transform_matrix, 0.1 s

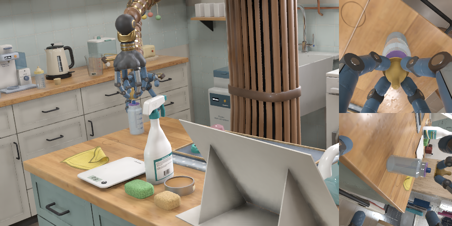R 478 -150 108, 41 81 -42, 77 -5 64, 169, tips 0 -95 179, 95 0 179, 0 94 179, -95 0 179. L 600 -4 173, 0 0 -100, -6 -100 0, 30, tips 0 25 179, 25 0 179, 0 -25 179, -26 0 179. Camera 1559 1820 632, -51 -82 -26, -83 54 -9
right matrix: -0.494 0.767 0.410 0.478 0.586 -0.054 0.808 -0.150 0.642 0.640 -0.423 0.108; gripper: 0.169; thumb: 0.000 -0.095 0.179; index: 0.095 0.000 0.179; middle: 0.000 0.094 0.179; ring: -0.095 0.000 0.179
left matrix: 0.998 -0.062 0.003 0.600 -0.063 -0.998 0.002 -0.004 0.003 -0.002 -1.000 0.173; gripper: 0.030; thumb: 0.000 0.025 0.179; index: 0.025 0.000 0.179; middle: 0.000 -0.025 0.179; ring: -0.026 0.000 0.179

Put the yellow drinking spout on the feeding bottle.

right matrix: -0.494 0.767 0.410 0.478 0.588 -0.053 0.807 -0.150 0.641 0.639 -0.425 0.108; gripper: 0.170; thumb: 0.000 -0.094 0.179; index: 0.094 0.000 0.179; middle: 0.000 0.095 0.179
left matrix: 0.998 -0.064 0.003 0.601 -0.064 -0.998 0.001 -0.008 0.003 -0.001 -1.000 0.162; gripper: 0.015; thumb: 0.000 0.020 0.177; index: 0.014 0.000 0.174; middle: 0.000 -0.015 0.174; ring: -0.015 0.000 0.174
